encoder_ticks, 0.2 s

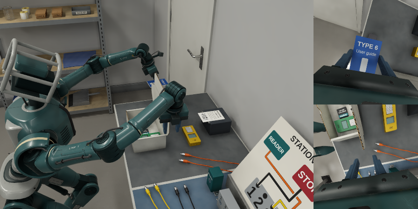R joints 116 28 -94 53 -67 105 -59, 563 -206 1048, 0 17 -98, 100 -1 0, 40. L joints 99 39 -74 70 -101 93 34, 622 279 991, 38 -2 -93, 7 -100 5, 74. Torso joints 246. Base. Camera 298 -1069 1796, 19 80 -57, 97 -23 0
3370,2361,977,2655,1290,3246,1373,40,3179,2497,1204,2846,901,3106,2431,74,246,0,0,2048

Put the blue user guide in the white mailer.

3370,2362,977,2656,1290,3245,1373,40,3173,2595,1235,3008,951,3144,2492,64,246,0,0,2048
